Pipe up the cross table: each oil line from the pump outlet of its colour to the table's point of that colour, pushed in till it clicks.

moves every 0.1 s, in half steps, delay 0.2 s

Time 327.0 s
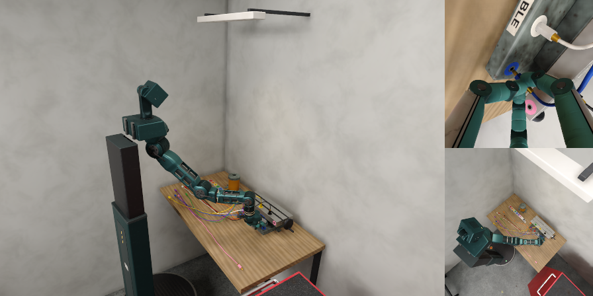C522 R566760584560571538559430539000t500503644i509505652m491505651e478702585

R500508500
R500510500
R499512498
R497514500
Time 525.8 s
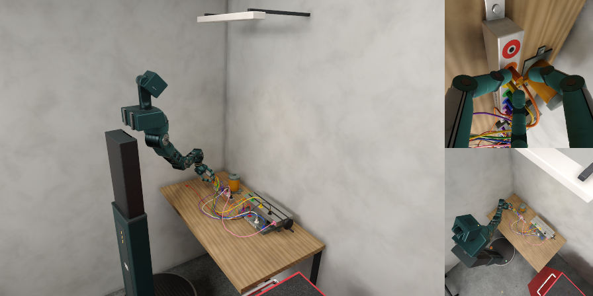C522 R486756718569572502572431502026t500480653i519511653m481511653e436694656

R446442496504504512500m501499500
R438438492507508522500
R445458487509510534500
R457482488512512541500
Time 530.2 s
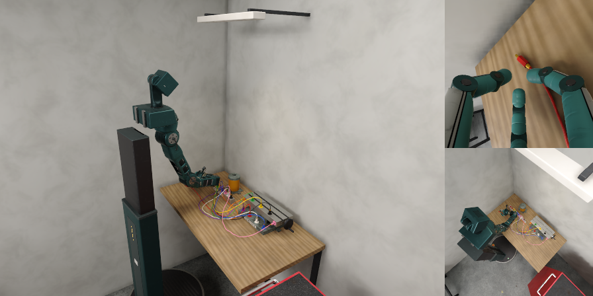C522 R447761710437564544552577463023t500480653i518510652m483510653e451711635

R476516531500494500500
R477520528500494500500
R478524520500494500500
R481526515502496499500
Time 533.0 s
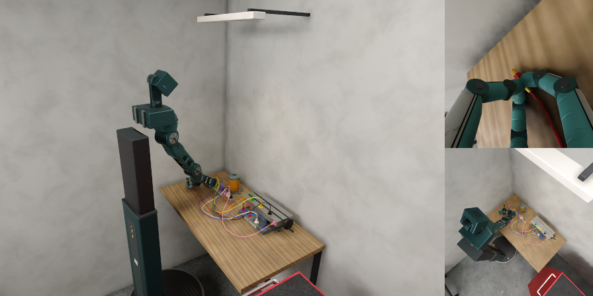C522 R439770718435564541555577466000t500500645i510506650m491505650e456704648

R503458500499498496500
R508442504498498491500
R521440507496494478500
R531448511492490463500
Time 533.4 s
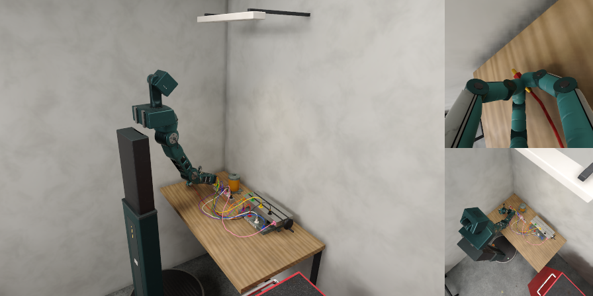C522 R440762718437567539558574466000t500500645i510506650m491505650e451709641

R537460512488486456500
R539470510489486453500
R542476508489486453500
R539480505489486453500
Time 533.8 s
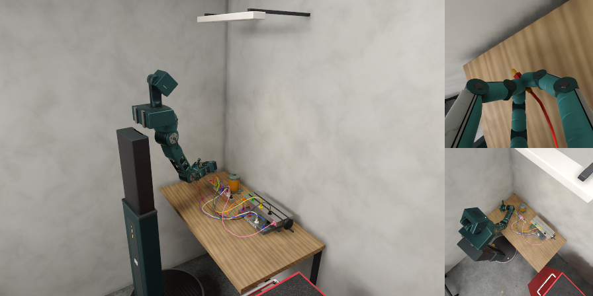C522 R448753720457586529580551468000t500500645i510506650m491505650e450708643

R539482505487486451500
R538486506486486453500
R538486506486486453500
R535488506487488451500
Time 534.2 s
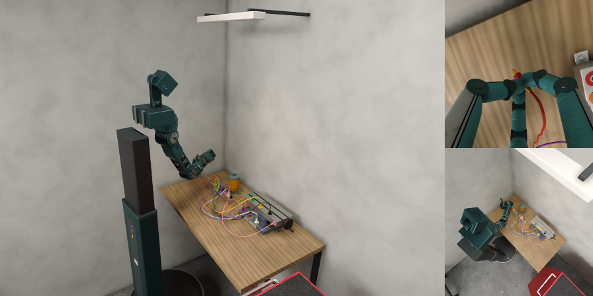C522 R458750721487598517595517474000t500500645i510506650m491505650e449705649

R535488506487488451500
R535488503487488454500
R537488502489486453500
R537490502487486451500
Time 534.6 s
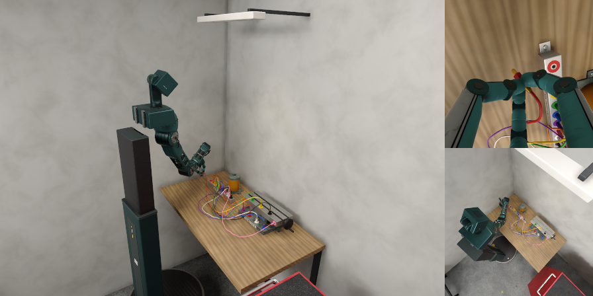C522 R466747721521597509597481483000t500500645i510506650m491505650e446703654

R534494504487488451500
R530500509486490453500
R528516516486488453500
R526532523488488456500
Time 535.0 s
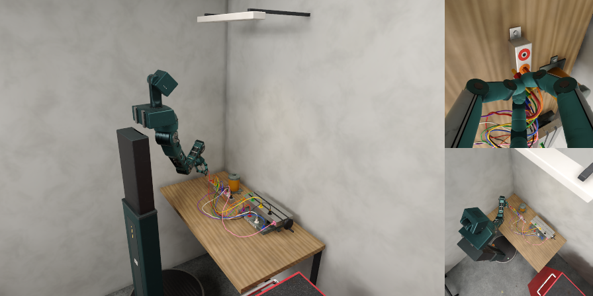C522 R475746722553585504585448495000t500500645i510506650m491505650e441702658

R521542517493494472500
R518542506499498488500
R513528500
hold
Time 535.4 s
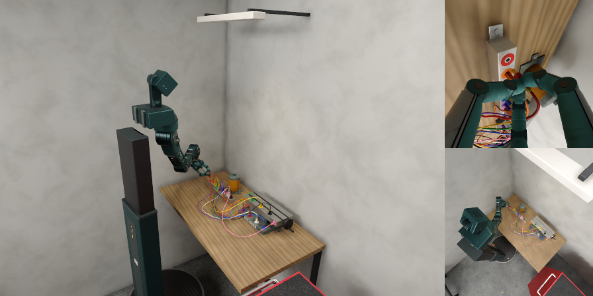C522 R480753726570572502572430502000t500500645i510506650m491505650e438701660

hold
hold
R501506502499500508500
R506510501498500514500
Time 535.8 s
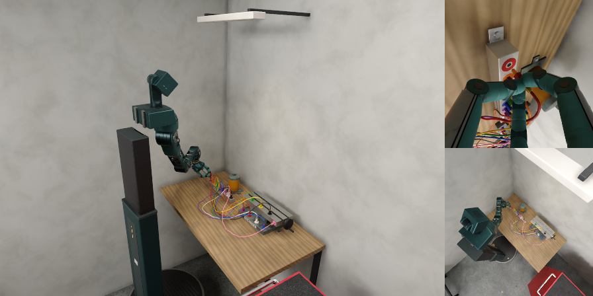C522 R481754726570572503572430502000t500500645i510506650m491505650e438701660

R506510501
R503510500
R500510500
R499508498
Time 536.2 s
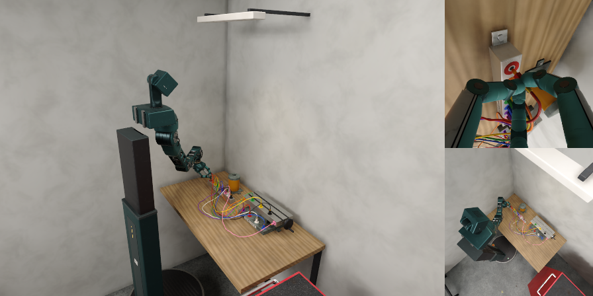C522 R481757726565576502576435503000t500500645i510506650m491505650e440700661

R499508498
R500512500500500503500
R500516500
R499520498
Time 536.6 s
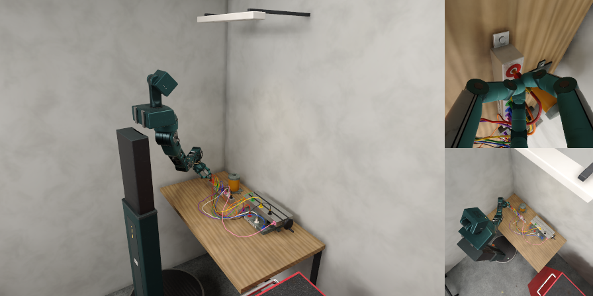C522 R481758726565576502576435502000t500501645i510506650m491505650e441700661

hold
R499514498498500501500
hold
Rm539477457
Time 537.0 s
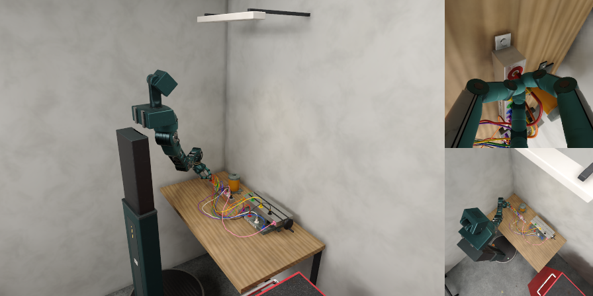C522 R481759726565576502576435502000t500501644i510506650m491505650e441700662

Rt500515488i469482472m532481470
R499508498t500505496i488493493m513492492
R499502498t500499500i501500500m500500501
Rt500499500m499501500
Rt500499500i501501500m499501500
Rt500499500i502501500m499501499
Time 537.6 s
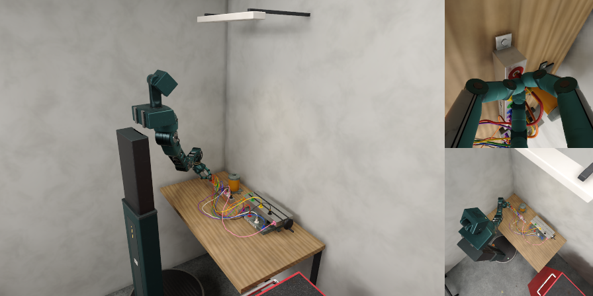C522 R481759726565576502576435503001t500499645i511507650m490506651e440700661

R502498499t500493502i505503501m495503500
R503492500t500487504i508504501m494504500
R501484502t500486505i509505502m494503501
R501482502t500489504i505503501
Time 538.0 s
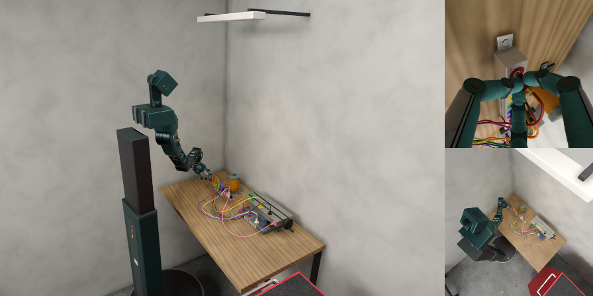C522 R481759726565576502576435503009t500494646i515509651m487508651e441700661

R501484502t500493503i500500501m498501501
R501490502t500496502
R500496500
hold
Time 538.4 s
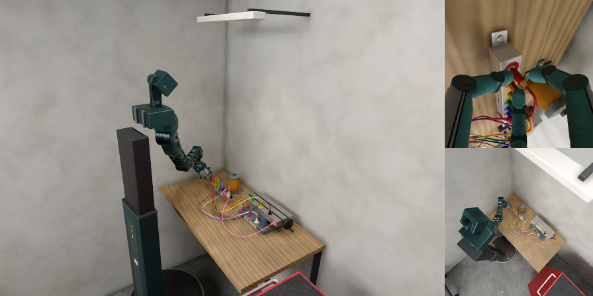C522 R481756726564576502576436503026t500481652i520512652m482510652e441700662

Rt500499500
Ri491495500m509495500
Ri479488488m522487486
Ri478487486m522487486
Ri479488484m521488484
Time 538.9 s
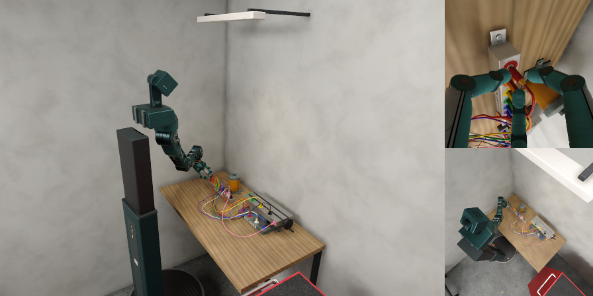C522 R481755726564576502576435503020t500479652i515509652m486508652e441700662

Ri480488483m520488483
hold
hold
hold
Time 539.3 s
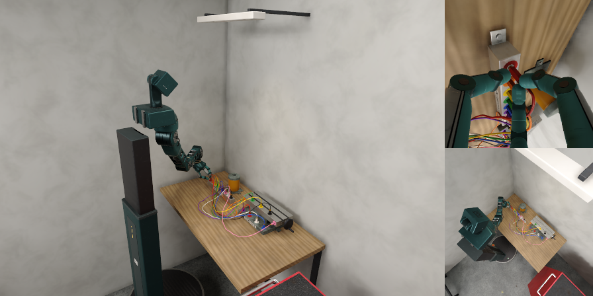C522 R481755726565576502576435503009t500479652i508505648m493504648e441700662

Ri481489484
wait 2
R500506500
R500512500
R499516498
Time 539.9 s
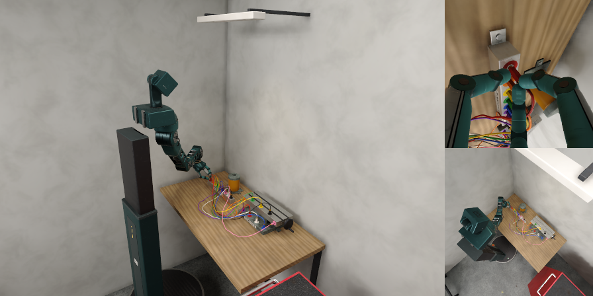C522 R482755726565576502576435502009t500479652i508505648m493504648e441699662

R499522498
R499528498
R499530498
R499524498
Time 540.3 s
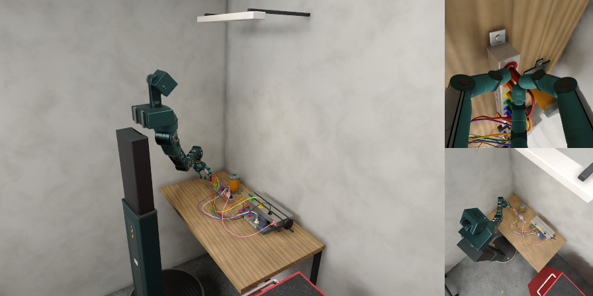C522 R482757726565576502576435502009t500479652i508505647m493504647e441699662

hold
hold
R499508498t500498500i514508506m485509506
R499496498i517510507m483510507
